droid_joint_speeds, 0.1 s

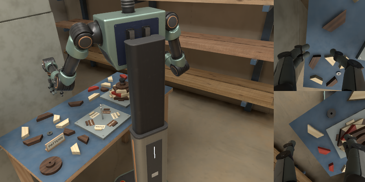R joints -4 19 120 21 -114 -80, 377 -300 183, 0 0 -100, 0 100 0, 126, tips 0 -75 146, 12 74 147, -12 74 147. L joints 20 22 77 21 -98 28, 518 392 133, 0 0 -100, -84 -55 0, 55, tips 0 38 146, 12 -34 147, -12 -34 147. Torso joints 931. Base. Camera -936 446 883, 78 -37 -50, -45 -89 -6

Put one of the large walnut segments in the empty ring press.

[0.00, 0.00, 0.00, 0.00, 0.00, 0.00, 0.00, 0.000, 0.000, 0.000, 0.000, 0.000, 0.000, 0.000, 0.000, 0.000, -0.16, 0.38, -0.33, 0.37, 0.41, -0.94, 0.57, 0.000, 0.017, 0.001, 0.000, -0.023, 0.000, 0.000, -0.023, 0.000, 0.000, 0.000, 0.000, 0.00]
